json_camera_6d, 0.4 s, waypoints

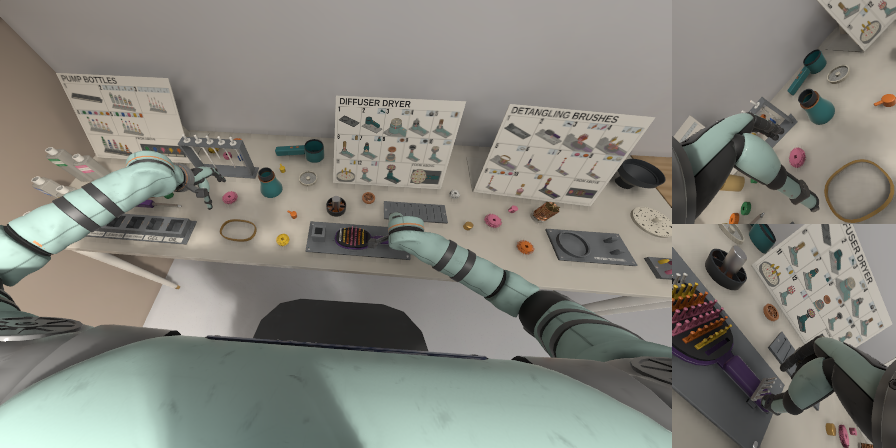R 180 28 699, 16 50 85, 9 -86 50, 25, tips 13 13 105, 12 65 106, 5 36 62. L -349 -92 651, 0 51 86, -8 86 -51, 81, tips 13 10 103, 18 -89 104, 3 -89 105. Base. Camera 694, 0 -50 -87
{"right": {"position": [0.180, 0.028, 0.699], "rotation": [-0.984, 0.002, 0.181, 0.089, -0.864, 0.496], "gripper": 0.025, "thumb": [0.013, 0.013, 0.105], "index": [0.012, 0.065, 0.106], "middle": [0.005, 0.036, 0.062]}, "left": {"position": [-0.349, -0.092, 0.651], "rotation": [0.997, 0.070, -0.044, -0.082, 0.858, -0.506], "gripper": 0.081, "thumb": [0.013, 0.010, 0.103], "index": [0.018, -0.089, 0.104], "middle": [0.003, -0.089, 0.105]}, "base": [0.000, 0.000, 0.000]}

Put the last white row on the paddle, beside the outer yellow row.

{"right": {"position": [0.188, 0.028, 0.699], "rotation": [-0.996, -0.074, 0.049, 0.088, -0.863, 0.498], "gripper": 0.026, "thumb": [0.013, 0.012, 0.105], "index": [0.012, 0.066, 0.106], "middle": [0.005, 0.036, 0.062]}, "left": {"position": [-0.349, -0.092, 0.650], "rotation": [0.997, 0.071, -0.043, -0.082, 0.858, -0.507], "gripper": 0.081, "thumb": [0.013, 0.010, 0.103], "index": [0.018, -0.089, 0.104], "middle": [0.003, -0.089, 0.105]}, "base": [0.000, 0.000, 0.000]}
